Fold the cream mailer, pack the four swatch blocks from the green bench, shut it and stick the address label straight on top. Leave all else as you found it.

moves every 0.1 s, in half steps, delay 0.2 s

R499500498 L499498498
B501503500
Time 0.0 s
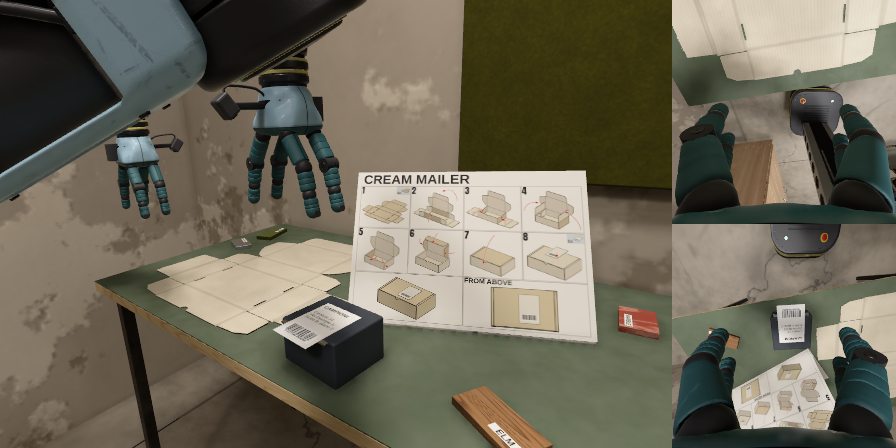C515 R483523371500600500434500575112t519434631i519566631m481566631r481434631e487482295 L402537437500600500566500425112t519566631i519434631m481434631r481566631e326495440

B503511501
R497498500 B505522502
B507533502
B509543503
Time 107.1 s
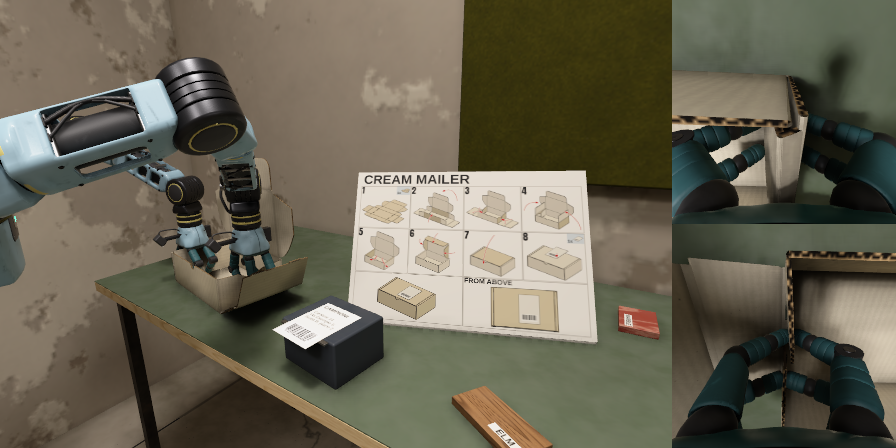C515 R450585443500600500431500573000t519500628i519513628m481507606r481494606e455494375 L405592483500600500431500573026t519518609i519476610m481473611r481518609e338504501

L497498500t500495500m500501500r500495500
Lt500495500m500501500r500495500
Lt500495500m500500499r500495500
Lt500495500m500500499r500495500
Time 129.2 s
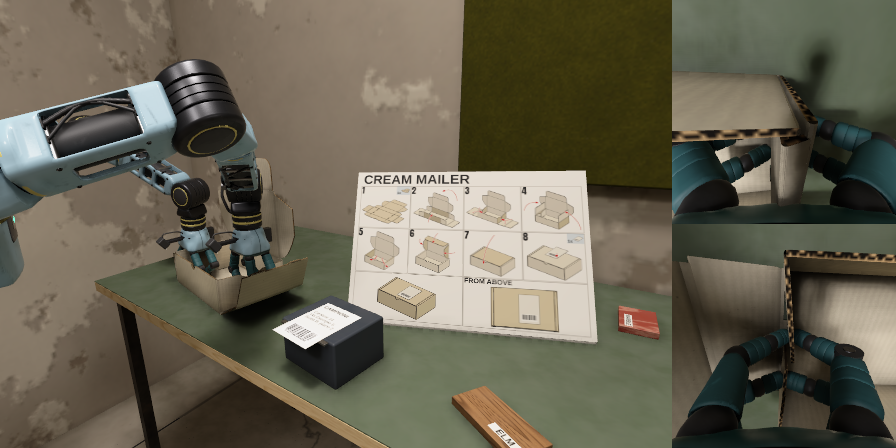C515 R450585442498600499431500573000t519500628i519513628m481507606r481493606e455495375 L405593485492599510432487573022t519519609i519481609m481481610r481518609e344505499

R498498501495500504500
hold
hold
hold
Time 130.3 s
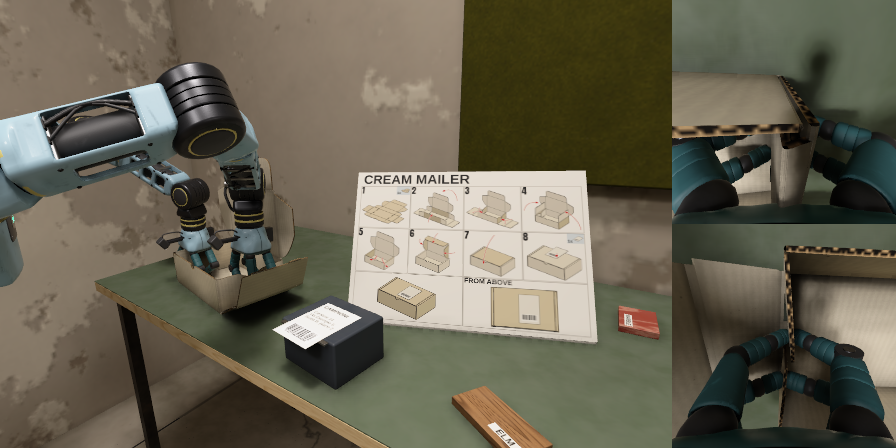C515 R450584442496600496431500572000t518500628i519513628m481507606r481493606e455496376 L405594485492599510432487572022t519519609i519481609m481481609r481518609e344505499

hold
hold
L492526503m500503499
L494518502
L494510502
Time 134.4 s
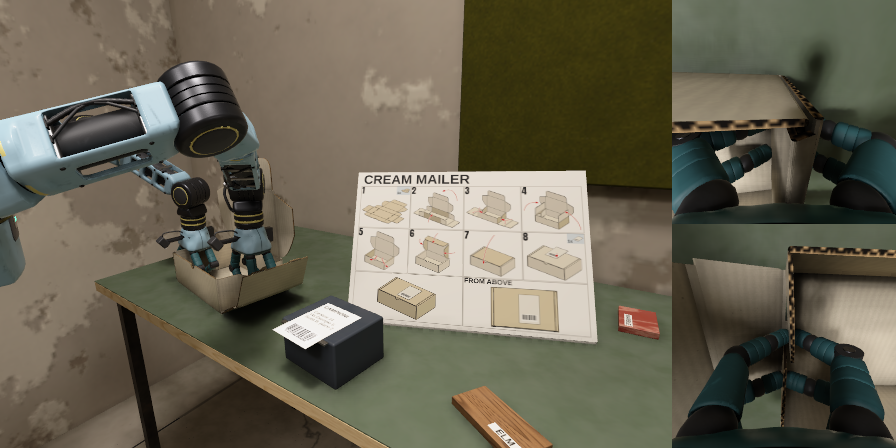C515 R450585443497600498431500572000t519500628i519513628m481507606r481493606e455495375 L405593485491599510432486572022t519519609i519481609m481481609r481518609e344504499

R496500498
hold
Lm500502499
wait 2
Rt500497499m500498503r500502503
Rt500496499m500494502r500506502 Lm500501499
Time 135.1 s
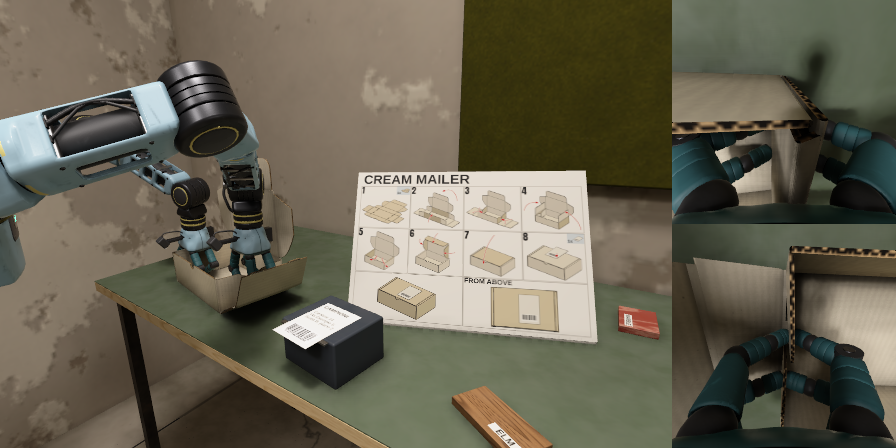C515 R450585442497600498431500572000t519500628i519513628m481507606r481493606e455495375 L405593485491599511432486572022t519519609i519481609m481481609r481518609e344504499

Rt500497498m500494502r500506502
Rt500504497m500494502r500506502
R499504498500500500500t499510496m500494502r500506502
R499506498m500494502r500506502
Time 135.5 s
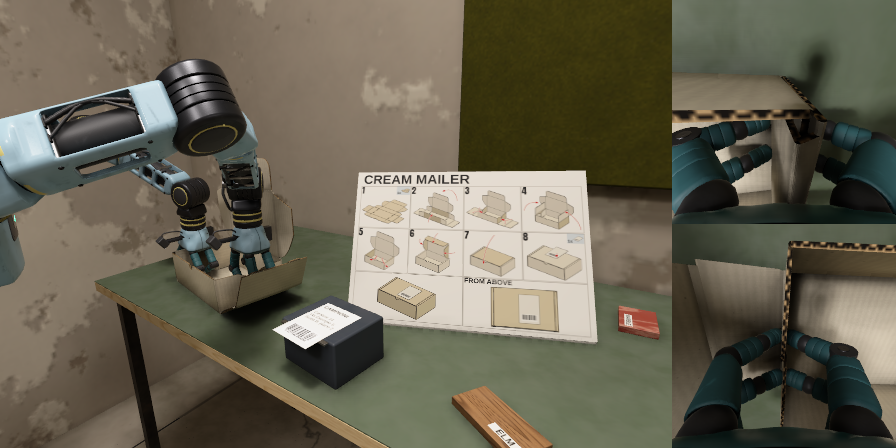C515 R449584442497600498431500573000t519492629i519506626m481507610r481493610e455495375 L404593485491599511432486572022t519519609i519481609m481481609r481518609e344504499

hold
hold
hold
Rm500510503r500490503
Rm500513506r500487506
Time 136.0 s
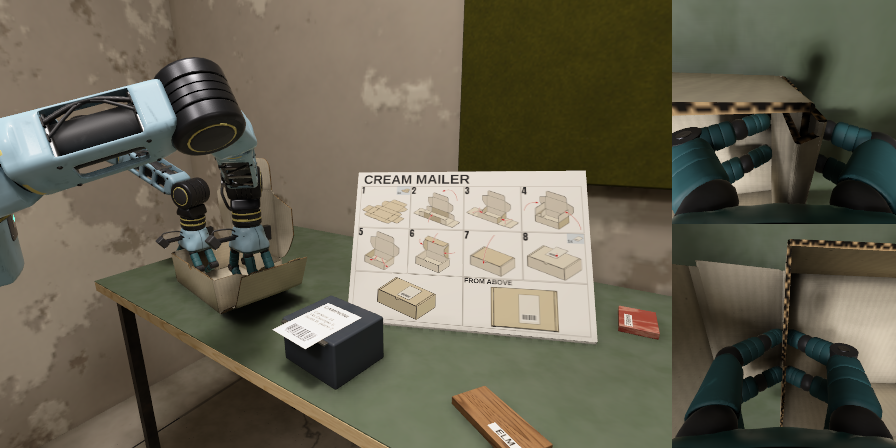C515 R449584442498600498431500573000t519493629i519507626m481506613r481493614e455495375 L404593485491599510432486572022t519519609i519481609m481481609r481518609e344504499

Rm500513506r500487506
Rm500508505
Rm500503504r500497504
Rm500501503
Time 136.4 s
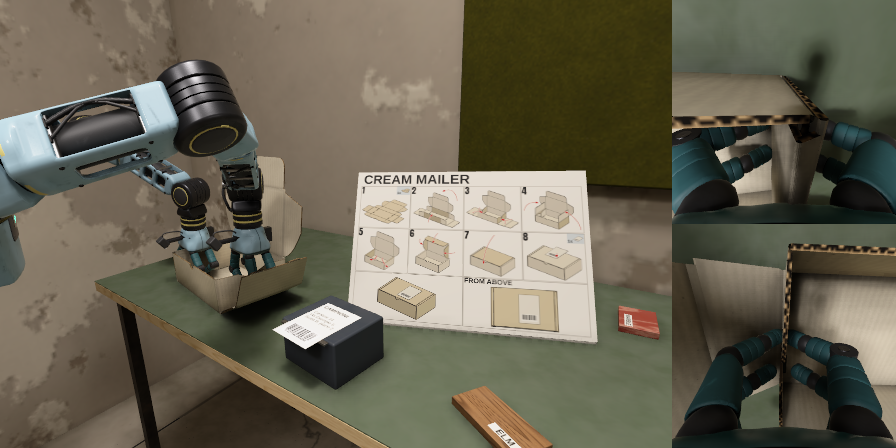C515 R450585442497600498431500573000t518493629i519507626m481518619r481481619e455495375 L404593485491599511432486572022t519519609i519481609m481481609r481518609e344504499

Rm500502503r500499503
hold
Lm500501500
hold
hold
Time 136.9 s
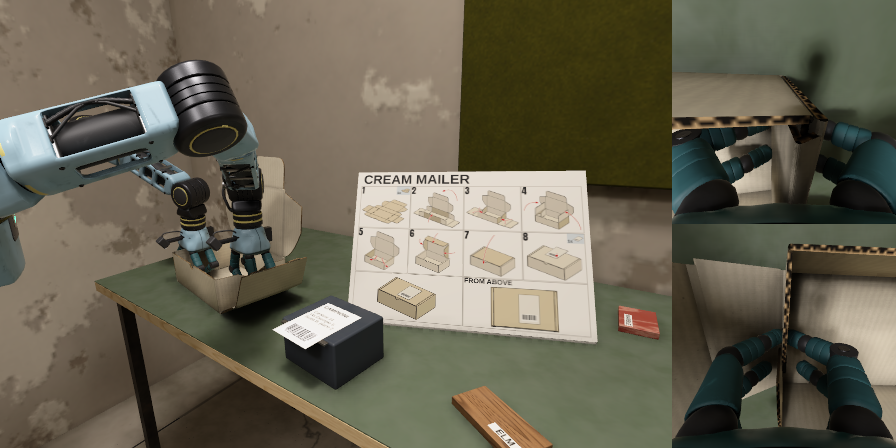C515 R450585442497600498431500573000t518493629i519507626m481522624r481478623e455495375 L404593485491599511432486572022t519519609i519481609m481481609r481518609e344504499

L497502502
L495502504
L495508504
L495512504
L494518502
L494522502
L494526502
L495530504
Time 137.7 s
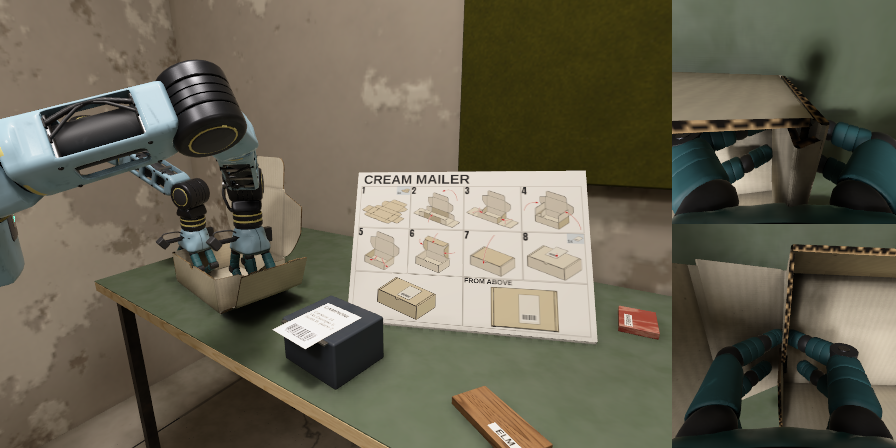C515 R450584442497600498431500573000t518493629i519507626m481522624r481478623e455495375 L404593485491599511432486572022t519519609i519481609m481481609r481518609e344504499

Lm500499500
L494530505
hold
hold
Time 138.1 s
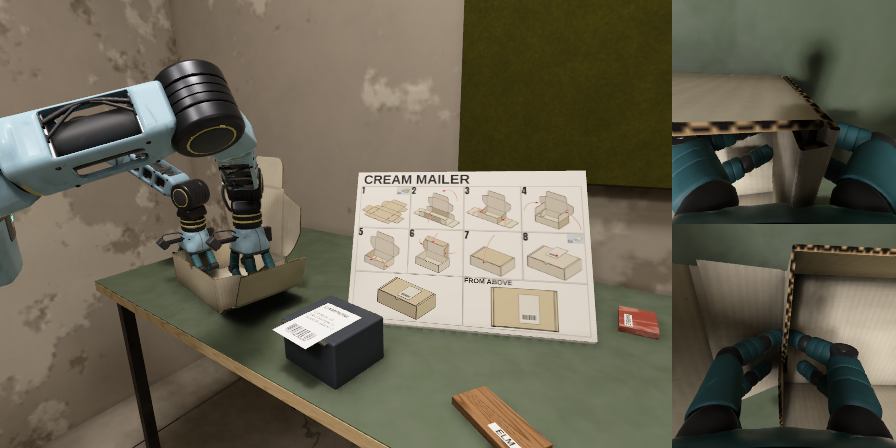C515 R449584442497600498431500573000t518493629i519507626m481522624r481478623e455495375 L405594485492599511432486572021t519519609i519481608m481482609r481518609e344505499

Li500499502m500499501
hold
hold
Li500498503
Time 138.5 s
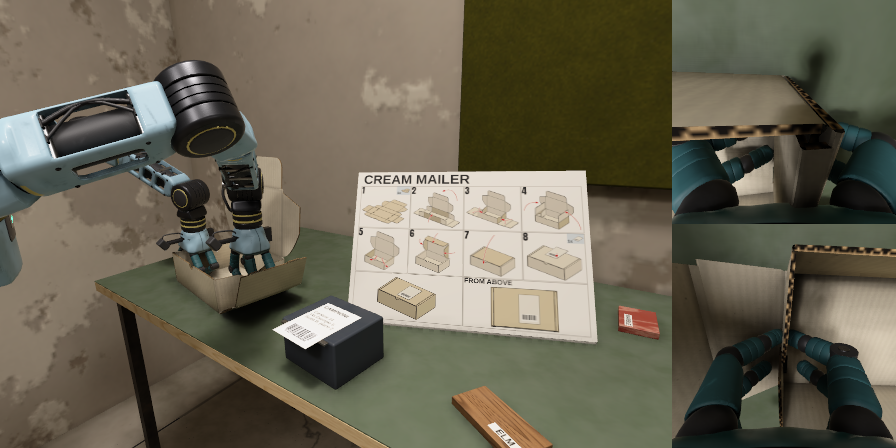C515 R449584442497600498431500573000t518493629i519507626m481522624r481478623e455495376 L405594485492599511432487572021t519519609i519482608m481482608r481518609e344505499

Lm500498502
Rt500486503i500516504m500512494r500487494 L491526505i500498504
Rt500463502i500537504 L491524505i500497504
Rm500509494r500491494 L491522505m500497503
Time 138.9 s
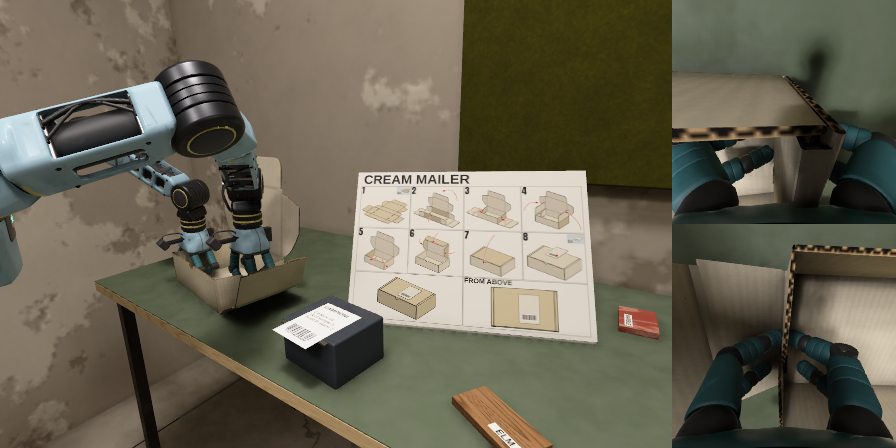C515 R449584442497600498431500573000t518493629i519507626m481522623r481478623e455495376 L405594485492599511432487572020t519519609i519482607m481482608r481518609e344505499

Rm500500494r500500494
R500486503m500496494r500504494 Li500497505
R500444503t500505499i500492499m500494499r500506499 L492522503m500497503
R500404497501500502500t500519496i500472493m500484495r500516495 Li500496505
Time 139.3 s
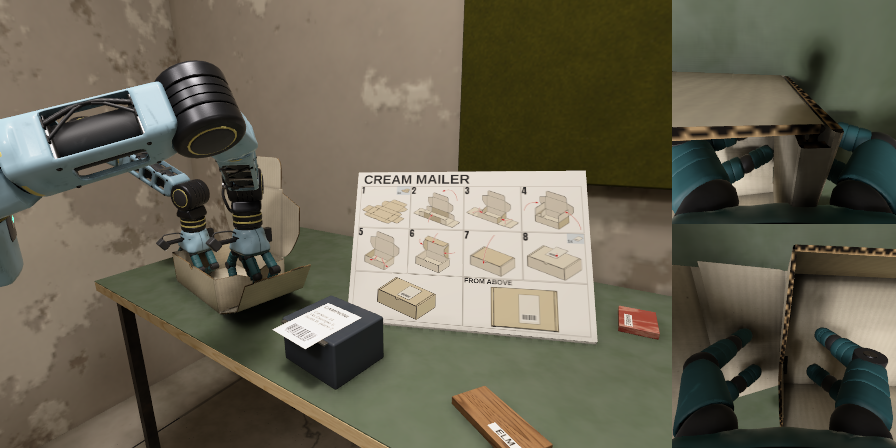C515 R450585442497600498431500573067t518458631i519541631m481531616r481469616e455495375 L405594485492599511432487572021t519519609i519482608m481482608r481518609e344505499

R508382478508502504500t500499498i500501498m500502501r500498501
R517384454515504509500t500501488i500496482m500503498r500497498 Lm500496503
R528392429520506512500t500504488i500501491m500502498r500498498
R539412413522508518500t501510499i500488499m500488492r500512492 Li500495506m500496504
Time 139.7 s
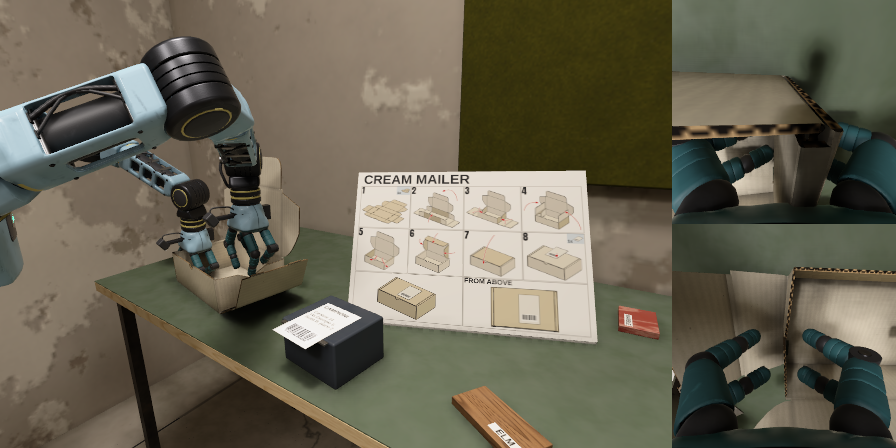C515 R450569440496600501432497573049t518465629i519530628m481524614r481476613e455490370 L405594485492599510432487572021t519519609i519482608m481482608r481518609e344505499

R555452405523506520500t501495503i500505500m500502500r500498500
R570494401523502523500t501498495i500502494
R578526405523500523500t500496493i500506494m500508503r500492503 Lm500495504
R574552413523500523500t499501494i500500494 Li500494506
